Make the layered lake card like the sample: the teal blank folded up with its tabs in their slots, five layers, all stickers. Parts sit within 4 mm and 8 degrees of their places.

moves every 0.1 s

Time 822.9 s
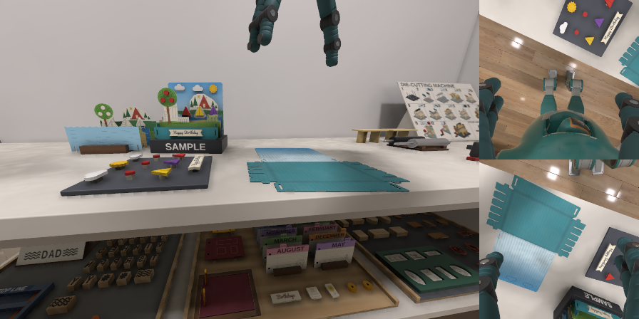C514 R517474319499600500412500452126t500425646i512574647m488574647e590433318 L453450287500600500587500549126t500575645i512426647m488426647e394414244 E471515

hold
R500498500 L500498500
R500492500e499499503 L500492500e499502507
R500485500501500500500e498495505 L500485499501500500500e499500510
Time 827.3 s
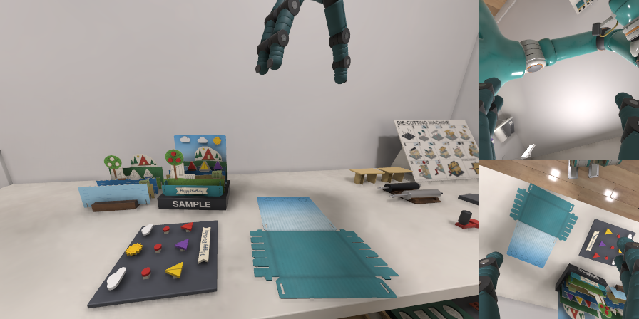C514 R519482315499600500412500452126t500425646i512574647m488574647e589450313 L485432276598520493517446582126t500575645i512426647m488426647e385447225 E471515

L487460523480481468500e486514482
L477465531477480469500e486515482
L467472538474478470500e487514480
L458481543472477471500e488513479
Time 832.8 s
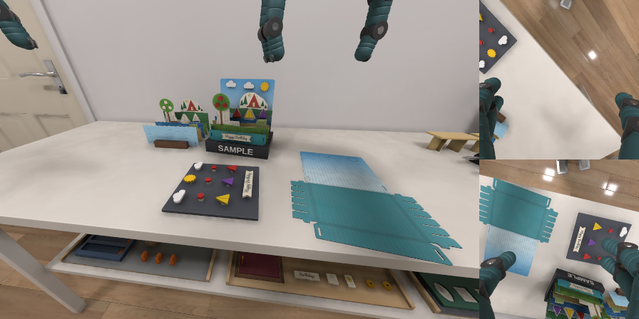C530 R515496311500600500401500486096t500441645i512555646m488555646e589451302 L421492297500600499423499436126t500575645i512426647m488426647e375447238 E485530

R460534504501506500500t500506500i500487500m500487500
R460534504500505500500t500508500i500488500m500488500
R459535505500505501500t500508500i500488500m500488500
R459535505501506501500t500509500i500488500m500488500
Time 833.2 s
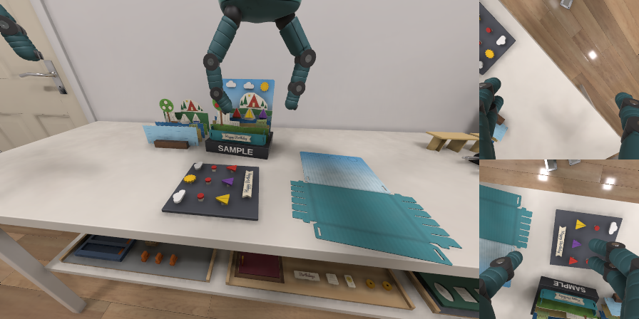C530 R498512312500600500400500494073t500450646i512540647m488540647e572459308 L421494296500600500423500436126t500575645i512426647m488426647e374447238 E485530

R460534504501506500500t500509500i500488500m500488500
R460534504500506500500t500509500i500488500m500488500e462516504
R460535505500506501500t500510500i500488500m500488500
R460534505501505501500t500512500i500495500m500495500
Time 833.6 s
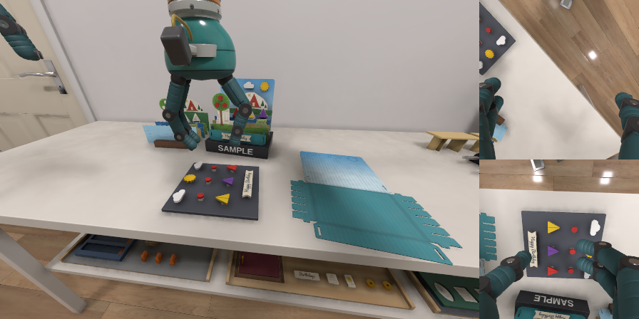C530 R480527314500600500400500503048t500461646i512526647m488526647e555467310 L421494296500600499423499436126t500575645i512426647m488426647e374447239 E485530

R461532504501505501500t500512500i500496500m500496500e461524495
R466528504501505500500t500512500i500498500m500498500
R473523503501504500500t500503499i500496499m500496499
R485513502t500512496i500488497m500488497
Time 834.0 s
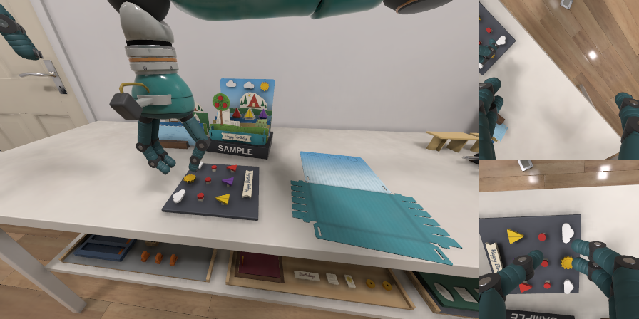C530 R465539316501600501401501510031t500474645i512522646m488522646e539476307 L421494296500600500423500436126t500575645i512426647m488426647e374447238 E485530

R496504501500501501500t500502500i500499500m500499500
R500500500t500512497i500494498m500494498 L500500500
Rt500499502i500505502m500505502
hold
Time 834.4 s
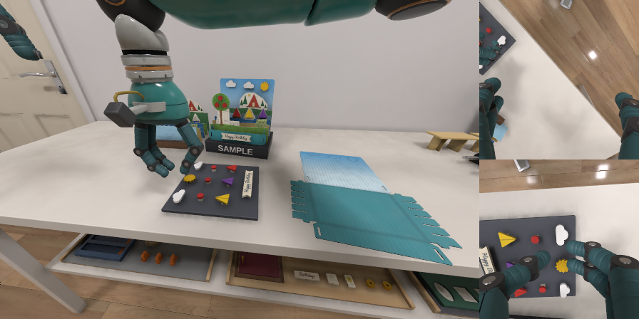C530 R464541316500600501401500511017t500482643i512516645m488516645e538476307 L421494296500600499423500436126t500575645i512426647m488426647e374447238 E485530

hold
R499511499
R498523497i500501500m500501500
R498529497
